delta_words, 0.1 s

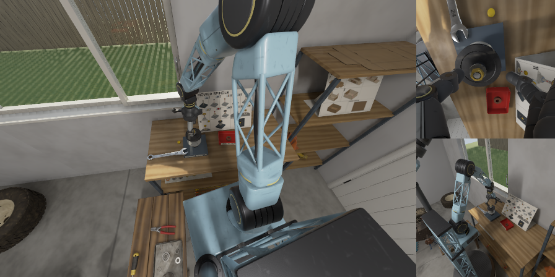R -96 656 581, 0 100 0, 8 0 100, 76, tips 0 -51 176, 30 125 157, 0 49 178, -30 123 159. Camera 854, 0 80 60, 100 0 0

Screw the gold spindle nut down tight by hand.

R left 1 up 2 away 2 ccw 9 close 1t500500500i500500500m500499500r500503497
